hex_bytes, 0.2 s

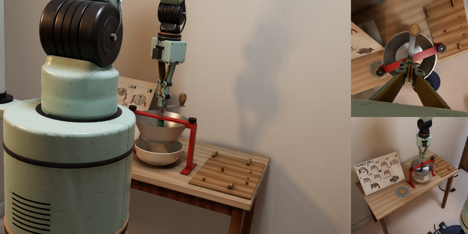R -9 376 1486, 0 100 0, 63 0 -78, 0. Camera 623, 3 28 96, 99 -11 0

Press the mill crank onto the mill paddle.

7FB805855800800800FFF
